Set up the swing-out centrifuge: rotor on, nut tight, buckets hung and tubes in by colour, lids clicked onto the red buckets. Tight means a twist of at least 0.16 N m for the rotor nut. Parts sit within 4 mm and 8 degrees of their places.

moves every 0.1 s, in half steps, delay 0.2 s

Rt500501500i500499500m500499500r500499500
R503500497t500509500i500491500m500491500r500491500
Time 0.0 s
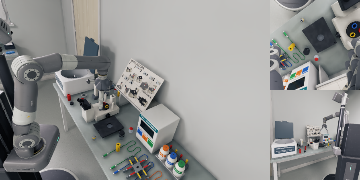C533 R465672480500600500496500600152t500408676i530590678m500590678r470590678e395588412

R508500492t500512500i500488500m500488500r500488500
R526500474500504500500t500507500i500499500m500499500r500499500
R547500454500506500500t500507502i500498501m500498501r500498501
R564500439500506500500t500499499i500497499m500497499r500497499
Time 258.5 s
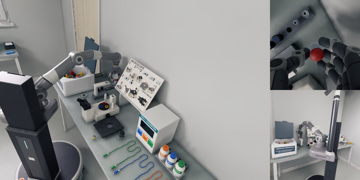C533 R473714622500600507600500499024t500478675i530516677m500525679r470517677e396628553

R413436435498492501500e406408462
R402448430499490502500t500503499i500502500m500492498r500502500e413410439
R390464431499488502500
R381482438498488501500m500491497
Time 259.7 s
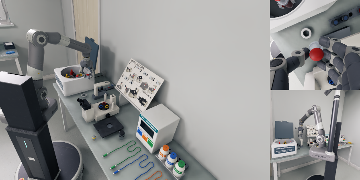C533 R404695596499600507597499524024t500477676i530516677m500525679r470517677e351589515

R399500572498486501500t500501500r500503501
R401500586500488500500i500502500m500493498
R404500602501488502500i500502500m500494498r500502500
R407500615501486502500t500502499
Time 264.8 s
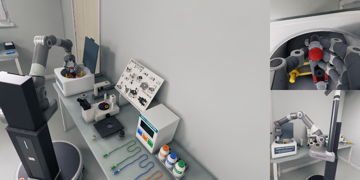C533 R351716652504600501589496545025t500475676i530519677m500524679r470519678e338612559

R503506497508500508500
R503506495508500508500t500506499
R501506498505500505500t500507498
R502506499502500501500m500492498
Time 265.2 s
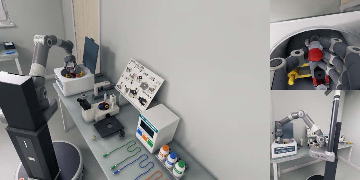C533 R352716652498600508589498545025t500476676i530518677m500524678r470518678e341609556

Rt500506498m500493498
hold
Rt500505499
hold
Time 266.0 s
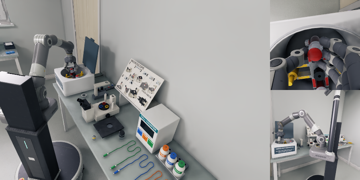C533 R352717652498600509589498545025t500475677i530518677m500523678r470518678e341609556

R496494507484500488500t500504499
R494496508484500486500t500503499
R495500505486500487500
R499502502490500493500
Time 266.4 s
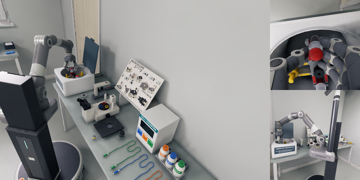C533 R351715653505600500589496545025t500476676i530519677m500524679r470519678e337614561

R500502500
R502502499t500504499
hold
hold
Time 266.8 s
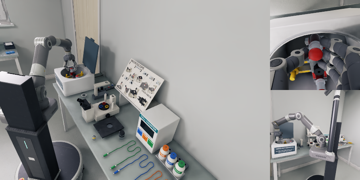C533 R351716653509599494589495546025t500476676i530519677m500524679r470519678e336617564

hold
R499500496508500500500
R498498492518498499500
R497496490522498498500
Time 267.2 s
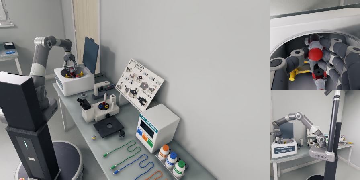C533 R351716653509599496589494545025t500476676i530519677m500524679r470519678e336616562

R497498490522498498500
R501502496516500500500
R504500499508500500500
hold
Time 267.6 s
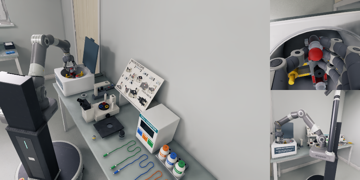C533 R351716652510599511588486545025t500476676i530519677m500524679r470519678e335608554

R502500501
hold
hold
hold
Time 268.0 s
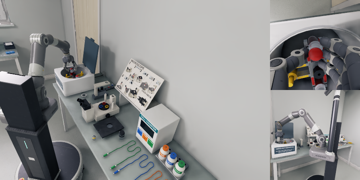C533 R351716652510599512588485545025t500476676i530519677m500524679r470519678e336608554

R498500499502500499500
R497502497
hold
R500502500
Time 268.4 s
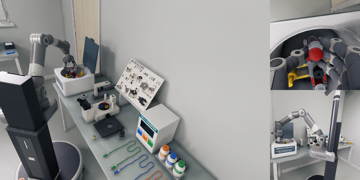C533 R351716652511599513588485545025t500476676i530519677m500524679r470519678e335607553

hold
R502500501
hold
R502500501
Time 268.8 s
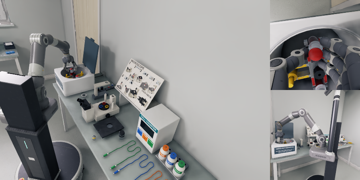C533 R351716652511599513588485545025t500476676i530519677m500524679r470519678e335607553

R502500501
hold
hold
hold
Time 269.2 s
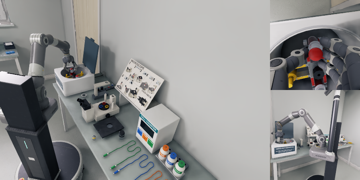C533 R352716652511599513588485545025t500476676i530519677m500524679r470519678e336607553

R502500501499500502500
R503502503496498507500
R505504503494500510500
R506504500493500512500
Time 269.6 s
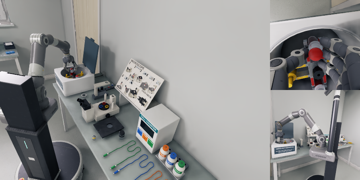C533 R352716652508599511588488546025t500476676i530519677m500524679r470519678e337608554

R504502501495500512500
R505504503497500511500
R502504501498500509500
R502504499500500506500
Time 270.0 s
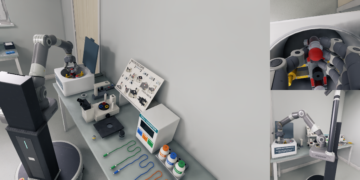C533 R353717653499600508589497546025t500476676i530519677m500524679r470519678e341610557

hold
R500504500
hold
hold
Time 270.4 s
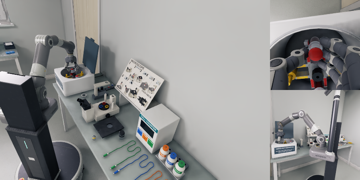C533 R353717653497600507589500546025t500476676i530519677m500524679r470519678e342610557

R499504498t500506498i500499500m500493498r500499500
R499508498t500510496i500497499m500490497r500497499
R498514499498500501500t500516494i500494498m500487496r500494498
R497520497
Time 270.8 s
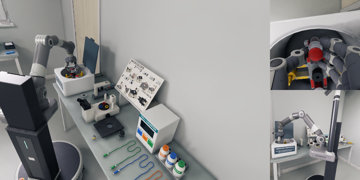C533 R353717652497600508589499546025t500476676i530518677m500524679r470519678e342610557

R497526497t500515495i500496499m500485496r500496499
R495530497t500513495r500498499
R495536497t500513495m500486497
R495542495
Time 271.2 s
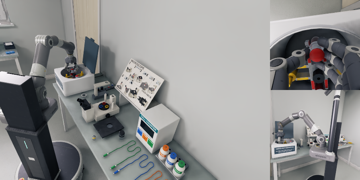C533 R352719652497600508589499546023t500480674i530513675m500526678r470513676e342611558

R493548496
R491552498t500514495i500499500m500483497r500499500
R491552498t500513496m500483497
R491552498t500509498i500501501m500484498r500501501
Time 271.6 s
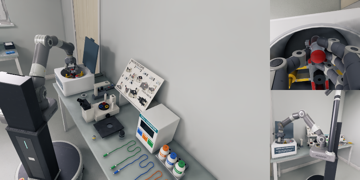C533 R352720651498600509589498546023t500482673i530512675m500528678r470512675e342610557

Rt500504499i500503501m500486498r500504501
Rt500503501m500485498
R504544491t500504500m500483497r500503501
Rt500508498m500484498
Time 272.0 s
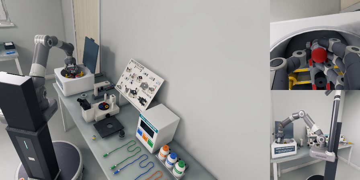C533 R351721653497599510589498546028t500480674i530514675m500532679r470514676e341611558

Rm500484498
R501538489t500510497i500502502r500499500
R501534489t500511496
R501524489t500512496m500483497r500498499
R502514491
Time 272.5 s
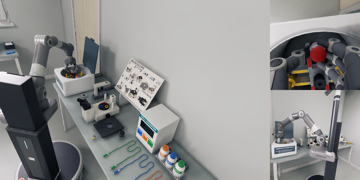C533 R351721653498599510589497546029t500478675i530512674m500530678r470515677e341611557

R504504493t500513495i500501501
R505494495
R503492497t500514495i500500501m500481496r500498500
R501494498i500499500m500480495
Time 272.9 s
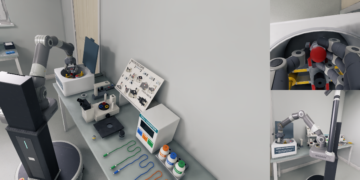C533 R352721652497600508589499546029t500479675i530513674m500531680r470514676e342611557

Rt500514494i500498500m500479494r500498499
R498498499t500515494i500497500m500478494r500498499
hold
R500500500t500514495
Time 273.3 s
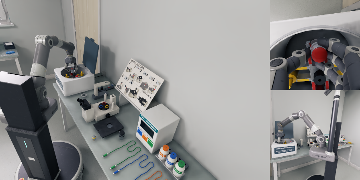C533 R352720652496600507589500546028t500480675i530513675m500531680r470512675e342611558

Rt500513495i500498499m500479494r500501500
Rt500509497i500499500m500482495r500503501
R500496500t500508497i500501500m500483495r500504501
R500494500t500507498
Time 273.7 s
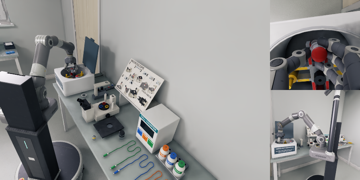C533 R352720652496600507589500546028t500479675i530513675m500531680r470512675e342611558

R502492499t500506498i500502501m500484496r500503501
R501494498t500507498
R501496498r500501501
hold
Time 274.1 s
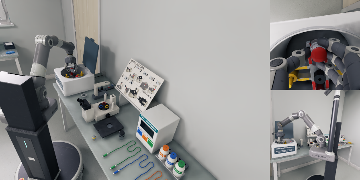C533 R352718652496600507589500546029t500478675i530513675m500530680r470516676e342610557

Rt500509497m500484496r500499500
Rt500510496i500501500m500483495
hold
R500500500i500501501
R499502498t500507498i500502502m500484496
R499504496t500509497i500501501m500483495
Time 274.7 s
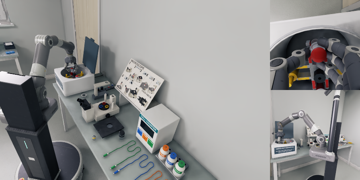C533 R352718652496600507589500546028t500479675i530513675m500530680r470516677e342610557

R499506496
R499506496i500502501
R499506498t500507498m500486496
hold
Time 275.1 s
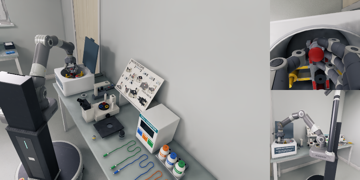C533 R352719651496600507589500546026t500479675i530513676m500529680r470515677e342610557

Rm500485496
R502506499500498500500
Rt500505498m500489497
R502506499499498498500t500502499i500501500m500496499
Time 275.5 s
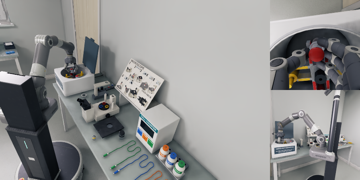C533 R352719651496600507589500547026t500479675i530513676m500529680r470515677e342610557

Rt500499500m500501500r500501500
Rt500498500i500502500m500502500r500503500
Rt500496500i500503500m500503499r500504500
Rt500495500i500505500m500504499r500505500
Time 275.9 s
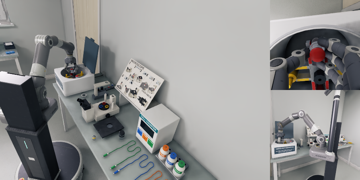C533 R352720651497600507588500547031t500478675i530514675m500532680r470517677e342610557

Rt500487501i500518502m500507499r500513501
Ri500521503m500503499r500513501
Rt500492500m500499499
Rt500497500i500505501m500496499
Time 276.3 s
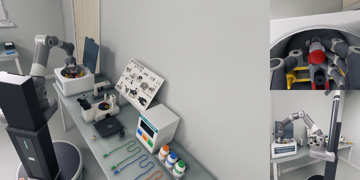C533 R352720651497600507588500547045t500468676i530528677m500537679r470528677e342611557

hold
R500498500i500498500
R500496500
R500490500
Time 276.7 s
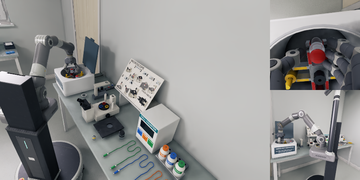C533 R352720651497600507588500547045t500465676i530533678m500533678r470532678e342611557

R500482500
R500470500
R501460498t500496500i500504500m500504500r500505500
R505452495498500501500t500487500i500513500m500512500r500513500
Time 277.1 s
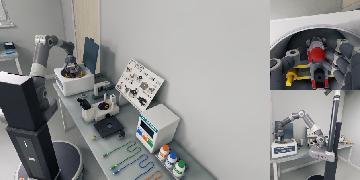C533 R352716651497600507588499547044t500465676i530533678m500533678r470532678e342609556

R512446490498500499500t500480500i500519500m500519500r500520500
R519442484495500497500
R523442479493500498500t500490500
R527442478493500498500
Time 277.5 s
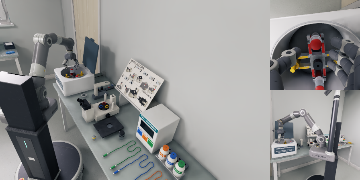C533 R355703649498600505588500547079t500448676i530550678m500550678r470551678e342606552

R528446480495500497500
R520450484495500497500
R513458488495500497500
R507468494
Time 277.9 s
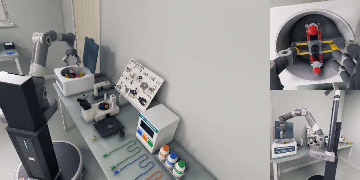C533 R360692645500600502588499547083t500446676i530552678m500552678r470552678e343603548

R502478499
R500488500
R500494500
R500498500
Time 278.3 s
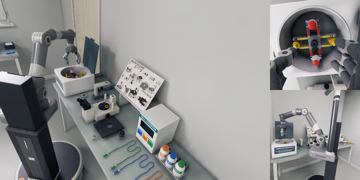C533 R360687644500600501588499547083t500446676i530552678m500552678r470552678e343603547

hold
hold
hold
hold
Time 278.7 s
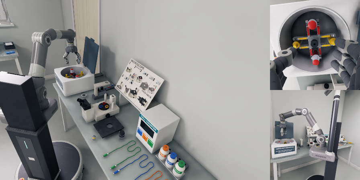C533 R360687644500600500588499547083t500446676i530552678m500552678r470552678e343603547

hold
hold
hold
hold
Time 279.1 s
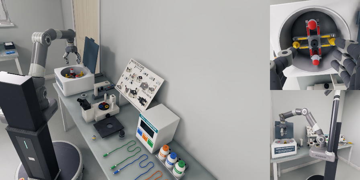C533 R360687644500600500588499547083t500446676i530552678m500552678r470552678e343603547

hold
